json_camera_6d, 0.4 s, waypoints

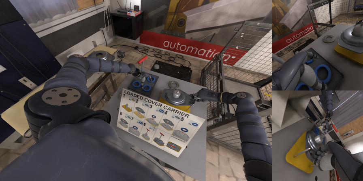R 415 65 647, -6 31 95, -87 -48 10, 0, tips 17 40 124, 23 55 126, 6 54 124, -10 43 56, -22 42 51. L 92 -56 793, 22 76 62, -73 55 -41, 90, tips 14 6 124, 24 -99 126, 7 -99 125, -10 -40 67, -21 -40 59. Base. Head 38 54. Camera 1357, 0 -59 -81
{"right": {"position": [0.415, 0.065, 0.647], "rotation": [-0.484, 0.822, -0.299, -0.873, -0.477, 0.104], "gripper": 0.000, "thumb": [0.017, 0.040, 0.124], "index": [0.023, 0.055, 0.126], "middle": [0.006, 0.054, 0.124], "ring": [-0.010, 0.043, 0.056], "little": [-0.022, 0.042, 0.051]}, "left": {"position": [0.092, -0.056, 0.793], "rotation": [0.646, 0.360, -0.673, -0.731, 0.546, -0.409], "gripper": 0.090, "thumb": [0.014, 0.006, 0.124], "index": [0.024, -0.099, 0.126], "middle": [0.007, -0.099, 0.125], "ring": [-0.010, -0.040, 0.067], "little": [-0.021, -0.040, 0.059]}, "base": [0.000, 0.000, 0.000], "head": [0.664, 0.942]}

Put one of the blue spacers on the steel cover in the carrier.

{"right": {"position": [0.417, 0.096, 0.688], "rotation": [-0.524, 0.808, -0.268, -0.850, -0.518, 0.099], "gripper": 0.000, "thumb": [0.021, 0.079, 0.100], "index": [0.020, 0.035, 0.116], "middle": [0.005, 0.035, 0.112], "ring": [-0.010, 0.042, 0.056], "little": [-0.021, 0.041, 0.051]}, "left": {"position": [0.094, -0.033, 0.822], "rotation": [0.640, 0.353, -0.683, -0.733, 0.549, -0.403], "gripper": 0.090, "thumb": [0.015, 0.006, 0.124], "index": [0.024, -0.099, 0.126], "middle": [0.007, -0.099, 0.125], "ring": [-0.010, -0.040, 0.067], "little": [-0.021, -0.040, 0.060]}, "base": [0.000, 0.000, 0.000], "head": [0.664, 0.941]}
